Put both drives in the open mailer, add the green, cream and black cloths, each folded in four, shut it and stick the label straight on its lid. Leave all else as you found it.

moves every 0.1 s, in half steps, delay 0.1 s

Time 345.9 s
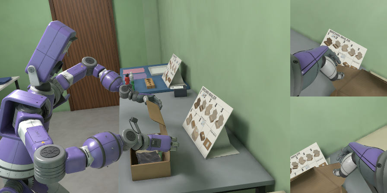C519 R513640499534550579592501460032t515524624i521570625m504570625r488571622e417609423 L506640599547550427416500446032t515476624i521429625m504430625r487429622e405580650

L501506493
hold
R500500500
L500500500
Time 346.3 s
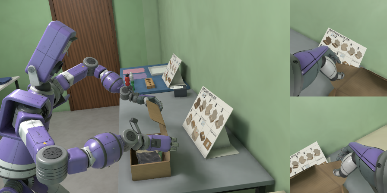C519 R513641501534550580592500460032t515524624i521570625m504570625r488571622e418610424 L506641598547550427416500446032t515476624i521430625m504430625r487429622e407581650

Rt500502500i500497500m500497500r500496500 Lt500498500i500502500m500502500r500503500
Rt500504500i500495500m500495500r500494500 Lt500495500i500504500m500504500r500505500
Rt500504500i500495500m500495500 Li500504500r500505500
Rt500504500i500494500m500495500r500494500 Lt500496500i500504500m500504500r500506500
Rt500504500i500494500m500495500r500494500 Lt500497500i500504500m500504500r500506500
Ri500494500m500495500r500494500 Lt500497500i500504500m500504500r500506500
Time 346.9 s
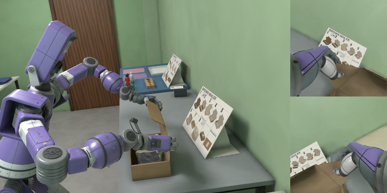C519 R513641501534550580592500460022t515528624i521564626m504565625r488565622e418610424 L506641597547550427416500446023t515472624i521434625m504434625r487435622e407581650

Rt500504500i500494500m500495500r500494500 Lt500497500i500505500m500504500r500506500
Rt500504500i500494500m500495500r500494499 Lt500497500i500505500m500504500r500506500
Rt500504500i500494500m500495500r500494499 Lt499496500i500505500m500504500r500506500
Rt500499500i500494500m500494500r500499499 Lt499501500i500505500m500504500r500501499
